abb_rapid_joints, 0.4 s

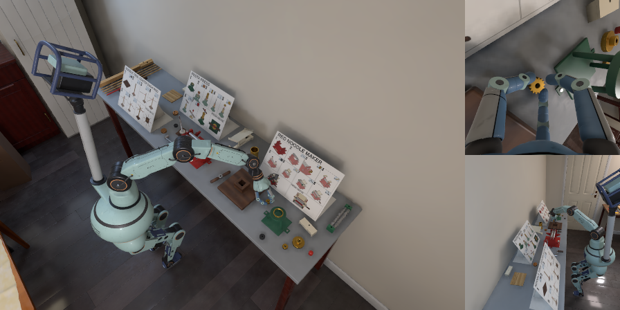R joints 39 52 56 -30 45 131, 485 -562 22, -1 -58 -81, -87 -40 29, 22, tips 0 -21 146, 13 7 144, -17 12 146. Torso joints 196. Base. Camera -225 -1060 1396, 44 48 -76, 73 -69 -2
MoveAbsJ [39.3,51.6,56.4,-30.3,45.5,131.1], vmax, fine, tool0;
g_MoveTo 22.0;
Set_thumb [0.0,-21.5,145.9];
Set_index [12.8,7.4,144.0];
Set_middle [-17.1,11.8,145.9];
Set_torso [195.6];
Set_base [0.0,0.0,0.0];

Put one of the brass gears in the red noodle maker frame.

MoveAbsJ [40.3,46.8,56.9,-19.7,50.5,120.3], vmax, fine, tool0;
g_MoveTo 20.6;
Set_thumb [0.0,-19.5,144.9];
Set_index [14.8,8.4,145.0];
Set_middle [-17.1,7.8,144.9];
Set_base [0.1,0.2,0.0];
